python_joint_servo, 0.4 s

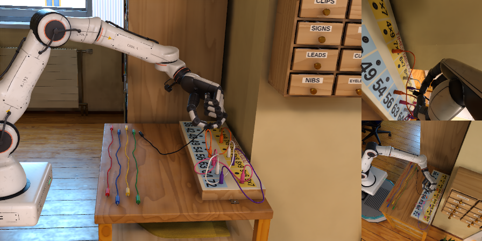R joints -24 24 88 -82 70 18, 718 70 913, 1 -72 -69, 100 2 -1, 0, tips 26 54 154, 28 79 156, 9 64 89, -15 61 80, -31 60 72. Torso joints 332. Base. Camera 454 -1249 1438, 12 93 -35, 99 -11 5
arm.servo_j([-0.426, 0.415, 1.542, -1.432, 1.220, 0.310])
arm.gripper.move(0.000)
arm.move_thumb(0.026, 0.054, 0.154)
arm.move_index(0.028, 0.079, 0.156)
arm.move_middle(0.009, 0.064, 0.089)
arm.move_ring(-0.015, 0.061, 0.080)
arm.move_little(-0.031, 0.060, 0.072)
torso.move(0.332)
base.move(0.000, 0.000, 0.000)

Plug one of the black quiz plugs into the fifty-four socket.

arm.servo_j([-0.431, 0.506, 1.582, -1.482, 1.145, 0.486])
arm.move_thumb(0.028, 0.067, 0.148)
arm.move_index(0.029, 0.067, 0.150)
arm.move_ring(-0.015, 0.061, 0.079)
